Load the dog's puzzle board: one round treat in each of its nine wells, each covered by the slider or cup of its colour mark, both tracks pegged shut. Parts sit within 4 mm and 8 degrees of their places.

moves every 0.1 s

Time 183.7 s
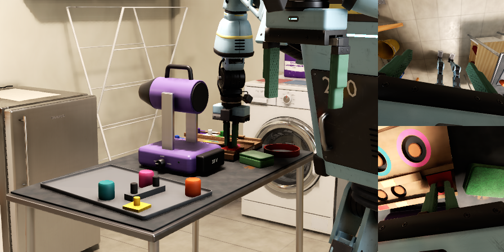C511 R533611717499600501586501449015e539481700 L541535462500600500438500578110e611511455

hold
hold
R500500500500500500510
R500500500499500500506
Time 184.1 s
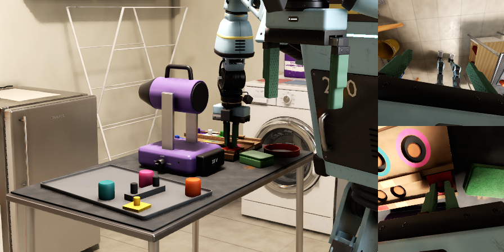C511 R533611717499600501586501449022e539482700 L541536462500600500438500578110e611511455

hold
hold
R496500503
R489500507
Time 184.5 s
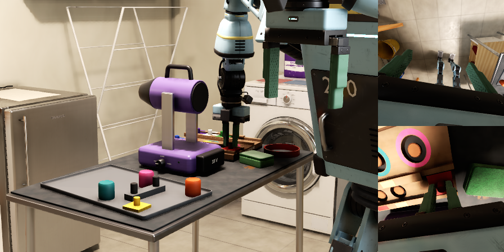C511 R532611718499600500586501449021e539482700 L541535462500600500438500578110e611511455

R479500512
R469500519
R462500523
R459499524e481512497
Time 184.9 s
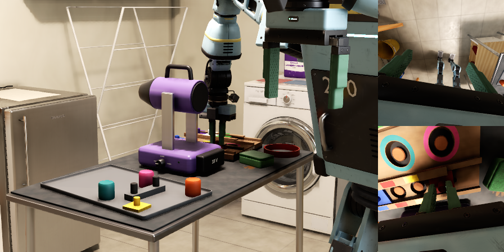C511 R520611725499600500586501449021e531485698 L541536462500600500438500578110e611511455

R460499523
R460499524
R466500521
R475500515
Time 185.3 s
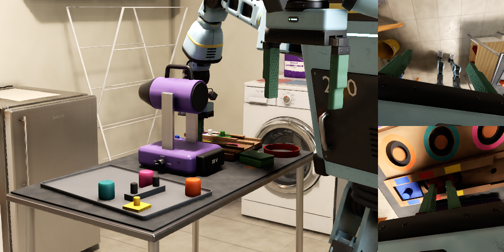C511 R503611734499600499586500449021e524492697 L541536462500600500438500578110e611511455

R485500508
hold
R499500501
hold
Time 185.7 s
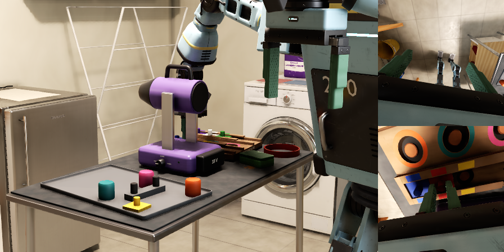C511 R499611736499600500586501449021e523494697 L541535462500600500438500578110e611511455

R500500500
hold
R500495500
R500488500
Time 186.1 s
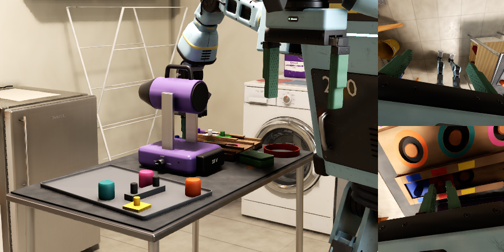C511 R499610736499600500586501449021e523493697 L541536462500600500438500578110e611511455

R509484495500499499500
R525484485500497498500
R538488477499495497509
R544494473499494496500
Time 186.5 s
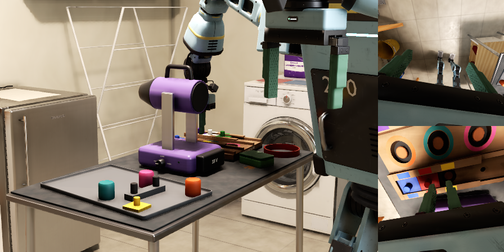C511 R508604731501600499588499453028e526484695 L541536462500600500438500578110e611511455

R545499471498493496500
R545502469497493495500
R543503467496493494500
R541503465496492495500
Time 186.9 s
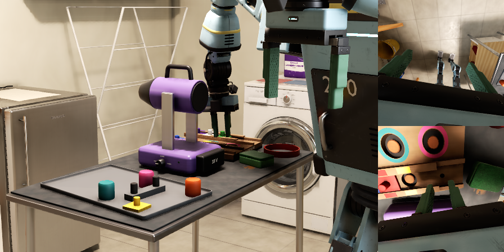C511 R528604718509600497592491463030e531478694 L541535462500600500438500578110e611511455

R536502461496491496500
R532503456495490495500
R525503452494489495500
R518503449493489496500
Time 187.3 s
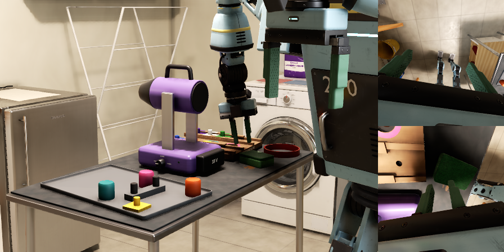C511 R542606700516598492596483478030e531476692 L541535462500600500438500578110e611511455

R511503447492488497500
R505504446492488497500
R500504446491488497500
R495503447491488497500
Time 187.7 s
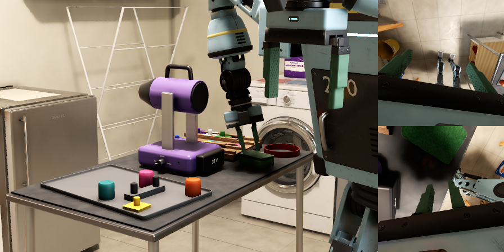C511 R546607676523596484597477498030e522478688 L541535462500600500438500578110e611511455

R489502448491487498500
R484502448492487499500
R479501450492487501500
R475499453492487501500
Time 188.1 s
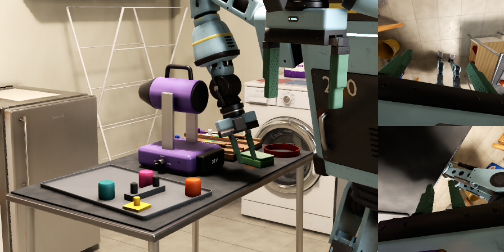C511 R540608654529593478595476520030e509482678 L541536462500600500438500578110e611511455

R470497456493487501500
R466495458495487502500
R462493461496487503500
R460492464496487503500
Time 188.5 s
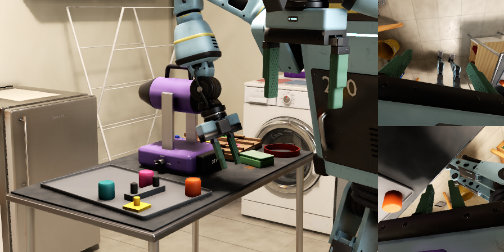C511 R526606635532592477589480541030e500480661 L541535462500600500438500578110e611511455

R459493467497488504500e493490468
R457493469499488504500e495491469
R456494471500488505500e495494466
R455495471500487505500e495497467
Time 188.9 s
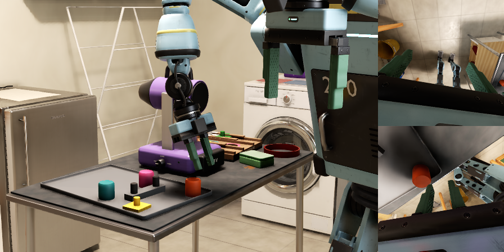C511 R508603621530593481581485557030e497476645 L541536462500600500438500578110e611511455

R456497471501487505500e495501476
R456501472502488506500e493508482
R454503471502488508500e493508482
R455505471502487510500e492511480
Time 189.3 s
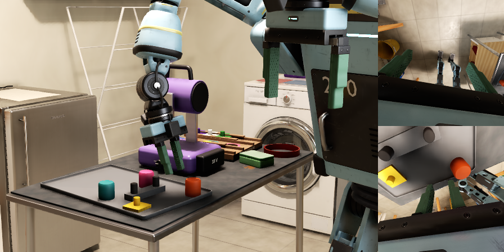C511 R489603608525596489569490571030e495478635 L541535462500600500438500578110e611511455

R457507470502488511500e491515485
R458508468501490512500e491516489
R466509474500493509500e491519492 Le500502499
R477506481499495505500e493516497
